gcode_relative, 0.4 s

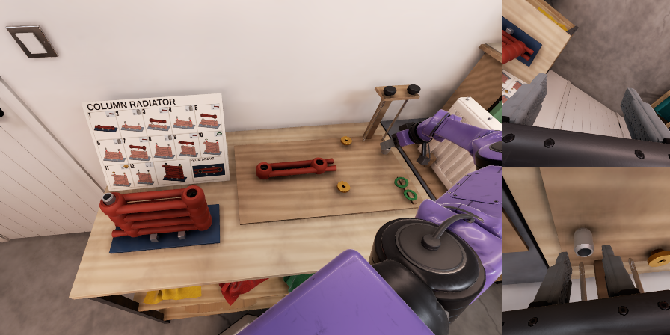R 345 -814 57, 48 -14 -87, 29 96 0, 40. L 469 372 460, 0 0 -100, 0 100 0, 94. Base. Head -33 52. Camera 113 -41 694, 52 -34 -78, -54 -84 0

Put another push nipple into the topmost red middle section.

T1 G91 G1 X0.1 Y0.4 Z-4.8 A-0.2 B0.1 C0.0 S39.9
